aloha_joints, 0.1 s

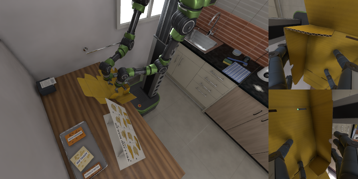R joints -26 23 69 0 -94 -148, 454 12 902, -67 5 -74, -74 9 67, 111, tips 0 -66 145, 12 63 147, -12 63 147. L joints -13 1 98 1 -81 -161, 442 104 884, -38 -14 -91, 92 3 -39, 111, tips 0 65 145, 12 -63 146, -12 -63 146. Torso joints 729. Base. Camera 831 674 1834, -40 -42 -81, -81 57 11
[-0.225, 0.025, 1.707, 0.016, -1.413, -2.812, 0.88, 0.000, 0.065, 0.145, 0.012, -0.063, 0.146, -0.012, -0.063, 0.146, -0.453, 0.397, 1.209, 0.001, -1.646, -2.591, 0.88, 0.000, -0.066, 0.145, 0.012, 0.063, 0.147, -0.012, 0.063, 0.147, 0.729, 0.000, 0.000, 0.000]

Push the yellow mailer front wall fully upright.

[-0.185, 0.034, 1.675, 0.004, -1.438, -2.822, 0.87, 0.000, 0.064, 0.146, 0.012, -0.063, 0.147, -0.012, -0.061, 0.147, -0.479, 0.430, 1.137, 0.027, -1.626, -2.567, 0.90, 0.000, -0.067, 0.145, 0.012, 0.063, 0.147, -0.012, 0.063, 0.147, 0.728, 0.000, 0.000, 0.000]
